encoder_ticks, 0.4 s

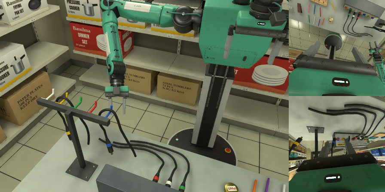R joints 44 96 -77 120 52 -17 30, 490 -472 188, 67 22 -71, -33 95 -1, 51. L joints 122 12 -92 74 -61 103 -115, 578 -5 603, 0 0 -100, 0 -100 0, 110. Torso joints 797. Camera 1217 -136 921, -75 -21 -63, -27 96 1
2549,3141,1177,3414,2634,1857,2390,51,3441,2184,1003,2884,1359,3222,735,110,797

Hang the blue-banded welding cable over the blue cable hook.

done
